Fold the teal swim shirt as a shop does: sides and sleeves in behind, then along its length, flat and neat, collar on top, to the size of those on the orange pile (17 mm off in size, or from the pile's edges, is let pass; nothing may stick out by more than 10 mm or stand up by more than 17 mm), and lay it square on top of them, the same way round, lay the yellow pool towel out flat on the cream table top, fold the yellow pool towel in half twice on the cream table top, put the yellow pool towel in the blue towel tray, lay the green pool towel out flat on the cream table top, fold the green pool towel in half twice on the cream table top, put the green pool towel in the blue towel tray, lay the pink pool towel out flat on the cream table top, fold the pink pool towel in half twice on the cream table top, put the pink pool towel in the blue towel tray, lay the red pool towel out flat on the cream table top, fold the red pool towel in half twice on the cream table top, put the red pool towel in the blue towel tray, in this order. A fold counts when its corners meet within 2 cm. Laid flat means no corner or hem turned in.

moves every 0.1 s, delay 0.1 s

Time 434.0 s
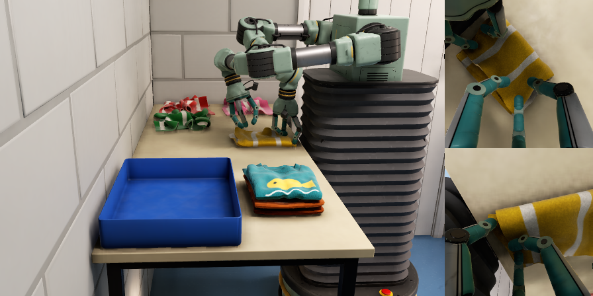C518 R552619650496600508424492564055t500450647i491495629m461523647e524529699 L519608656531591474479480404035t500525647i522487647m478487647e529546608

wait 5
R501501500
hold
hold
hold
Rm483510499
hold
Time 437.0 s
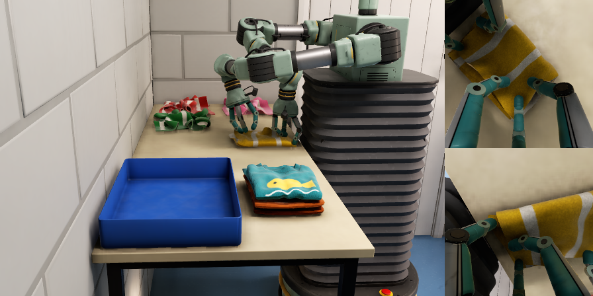C518 R552619649497600508424492564070t500450646i491495629m441534647e524529699 L519613657531591474479480404035t500525647i522487647m478487647e530549608

L495503505
L494501506
L494500507
L493499507
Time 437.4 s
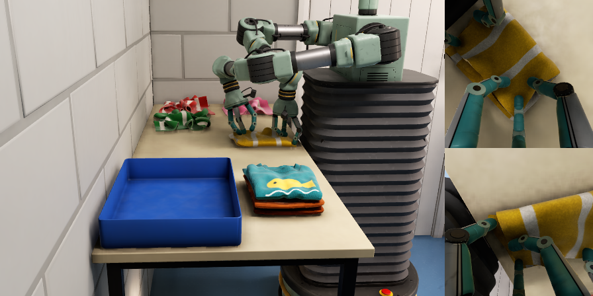C518 R552619649497600508424492564070t500450646i491495629m441534647e524529699 L518615658531591474479480404034t500525647i522487647m479487647e530550611

L493499507m500500499
L494499507
L494499507
L495499506
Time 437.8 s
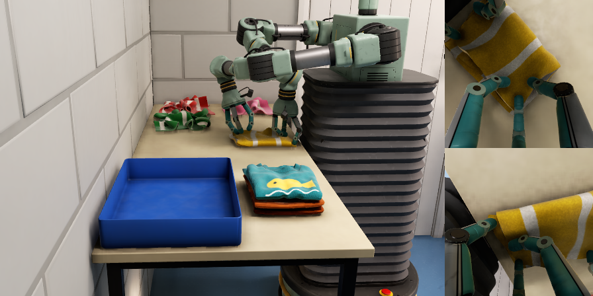C518 R552619649497600508424492564070t500450646i491495629m441534647e524529699 L515615660531591474479480404034t500525647i522487647m479488646e530549614

L495499506
L495499505m499500501
L496499505
L496499504
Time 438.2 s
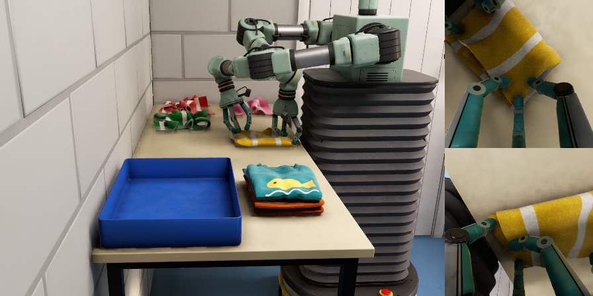C518 R552619649497600508424492564070t500450646i491495629m441534647e524529699 L513615662531591474479480404034t500525647i522487647m479488646e530549618

L497499504
L498498504
L499498502
hold
